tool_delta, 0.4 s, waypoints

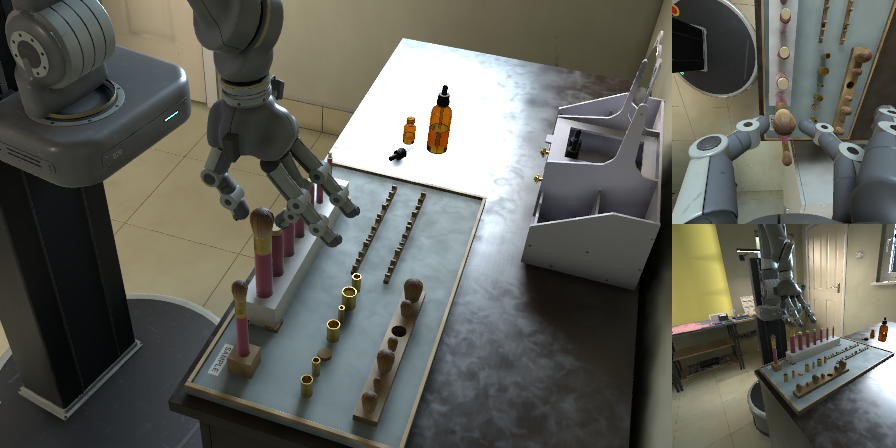R -80 650 805, 7 100 -2, 94 -7 -34, 39, tips 0 -32 175, 30 118 163, 0 30 178, -30 114 166. Base. Camera 865, 2 64 77, 100 -3 0

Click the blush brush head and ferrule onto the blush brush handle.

R569602574503500500501t500500500i500506494m500500500r500511491
